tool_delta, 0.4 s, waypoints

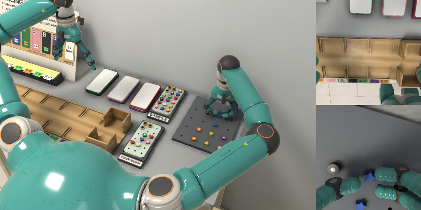R 236 904 894, 0 100 0, 99 0 -14, 16, tips 0 -17 130, 12 16 131, -12 15 130. L -291 682 944, 0 100 0, 90 0 -45, 126, tips 0 75 145, 12 -74 147, -12 -74 147. Base. Camera 928, 0 69 72, 100 0 0

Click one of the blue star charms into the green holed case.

R500500509499500500489t500506500i500495500m500495501 L500500500 B500500500
